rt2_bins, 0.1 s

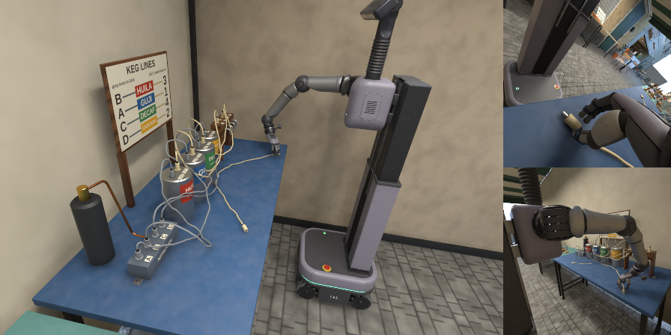R 446 -188 23, -10 -1 -100, -48 88 3, 19, tips 13 23 104, 20 55 106, 5 55 105, -8 34 55. Base. Camera 347 1298 726, 14 -87 -48, -98 -19 5

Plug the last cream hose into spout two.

0 128 128 126 128 128 128 196 128 128 128 128 128 128 128 128 128 128 128 128 128 128 128
